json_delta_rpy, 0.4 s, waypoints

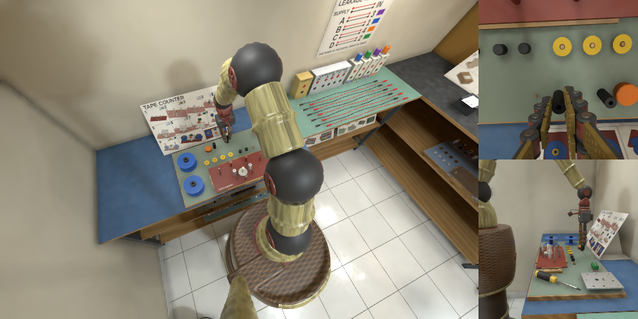R 603 -65 899, 0 0 -100, 10 99 0, 15. Camera 38 159 1728, 43 -23 -87, -47 -88 0

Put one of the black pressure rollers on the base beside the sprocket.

{"arm": {"position": {"x": -135.5, "y": 34.0, "z": 35.5}, "rotation": {"roll": 0.0, "pitch": 0.2, "yaw": 0.0}, "grip": 0.07}}
